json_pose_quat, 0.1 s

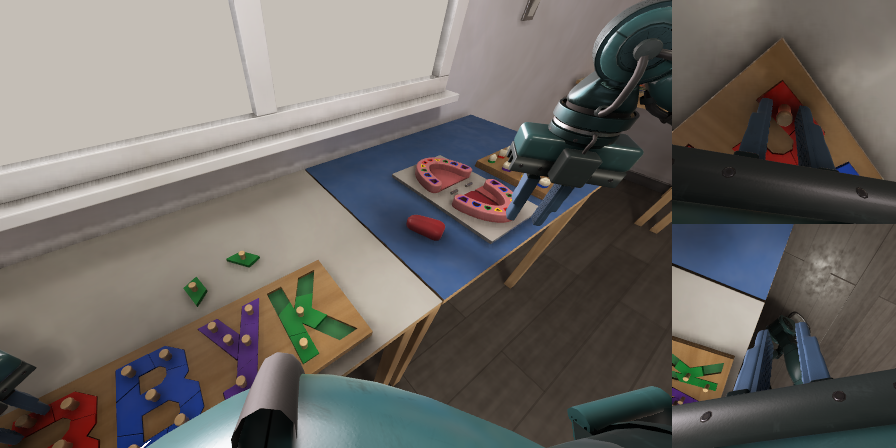R 341 -346 237, 0 0 -100, -53 -85 0, 24. L 264 404 35, -1 0 -100, 88 -48 -1, 24. Base. Camera 111 -15 487, 71 -14 -69, -19 -98 0
{"right": {"position": [0.341, -0.346, 0.237], "rotation": [0.001, 0.962, -0.274, 0.002], "gripper": 0.024}, "left": {"position": [0.264, 0.404, 0.035], "rotation": [0.002, -0.861, -0.509, 0.006], "gripper": 0.024}, "base": [0.000, 0.000, 0.000]}

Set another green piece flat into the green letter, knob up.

{"left": {"position": [0.267, 0.408, 0.057]}}
